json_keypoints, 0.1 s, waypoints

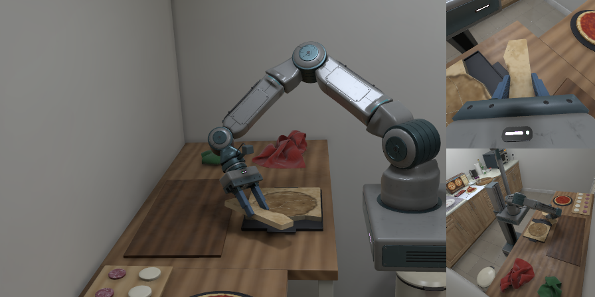R 463 43 75, -47 50 -73, 63 77 12, 46. Base. Camera 299 1422 707, 17 -94 -31, -99 -15 -7
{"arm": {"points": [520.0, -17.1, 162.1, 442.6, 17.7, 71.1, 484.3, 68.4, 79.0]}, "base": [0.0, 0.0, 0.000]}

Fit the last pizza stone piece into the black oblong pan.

{"arm": {"points": [511.0, -14.3, 158.0, 430.1, 6.7, 67.4, 454.4, 56.7, 74.7]}, "base": [0.1, 0.0, 0.000]}
